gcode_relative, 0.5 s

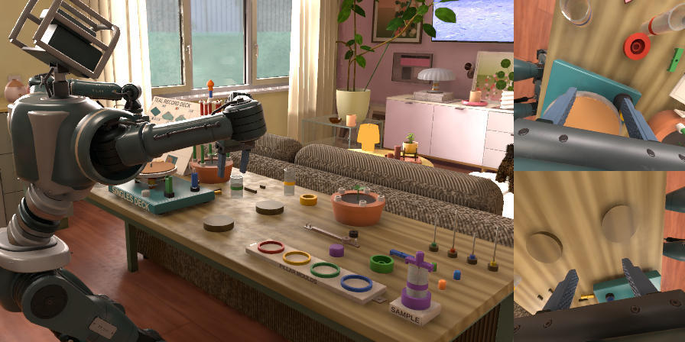R 443 -184 157, 1 20 -98, -100 8 0, 70. L 409 309 142, 0 0 -100, 99 13 0, 70. Base. Camera -528 -1317 562, 66 70 -26, 73 -69 0

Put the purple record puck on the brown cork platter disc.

T1 G91 G1 X12.6 Y-138.2 Z-22.9 A5.9 B-0.7 C-6.8 S69.6
